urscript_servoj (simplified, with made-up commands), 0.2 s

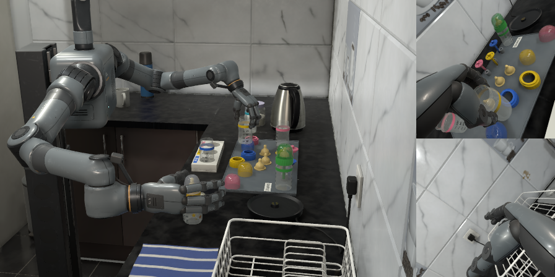R joints -28 63 44 71 149 -48 8, 434 -700 265, 75 66 1, 66 -75 0, 96, tips 17 -13 122, 29 106 123, 6 107 125, -18 107 121. L joints 38 51 -33 106 62 -68 4, 617 157 140, 1 0 -100, -74 67 0, 48, tips 16 -13 124, 26 -78 125, 6 -77 125, -13 -42 57. Torso joints 720. Base. Camera 427 -1777 727, 2 95 -32, 100 -3 -1
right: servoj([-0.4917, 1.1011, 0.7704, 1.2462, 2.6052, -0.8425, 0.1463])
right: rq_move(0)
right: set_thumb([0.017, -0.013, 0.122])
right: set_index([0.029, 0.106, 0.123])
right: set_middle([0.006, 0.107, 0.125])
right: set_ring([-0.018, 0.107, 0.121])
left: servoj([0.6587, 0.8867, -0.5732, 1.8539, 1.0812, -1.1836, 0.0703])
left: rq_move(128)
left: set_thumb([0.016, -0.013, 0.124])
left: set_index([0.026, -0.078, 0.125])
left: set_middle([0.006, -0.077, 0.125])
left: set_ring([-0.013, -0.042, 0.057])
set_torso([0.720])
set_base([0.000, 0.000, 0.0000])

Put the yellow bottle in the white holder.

right: servoj([-0.4926, 1.1009, 0.7707, 1.2469, 2.6052, -0.8414, 0.1465])
right: set_index([0.029, 0.106, 0.124])
left: servoj([0.5513, 0.9582, -0.5291, 2.0244, 1.1518, -1.1909, 0.0125])
left: rq_move(168)
left: set_thumb([0.018, -0.032, 0.121])
left: set_index([0.025, -0.067, 0.124])
left: set_middle([0.006, -0.068, 0.122])
left: set_ring([-0.013, -0.041, 0.058])
set_base([0.000, 0.000, -0.0005])
